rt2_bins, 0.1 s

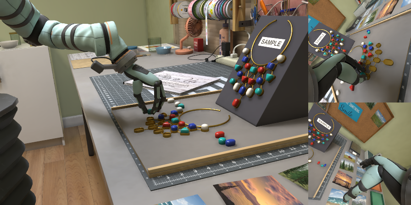R 464 56 325, 0 0 -100, 100 0 0, 81, tips 13 -10 103, 18 89 104, 3 90 105. L 386 327 39, 1 1 -100, -100 8 -1, 8, tips 13 -28 105, 18 -47 106, 3 -50 105. Camera 485 -395 286, -11 95 -30, 99 10 -7

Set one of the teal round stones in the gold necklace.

0 128 128 128 128 128 128 0 128 128 128 128 128 128 128 128 128 128 127 124 128 128 128 255 128 128 128 128 128 128 128 128 128
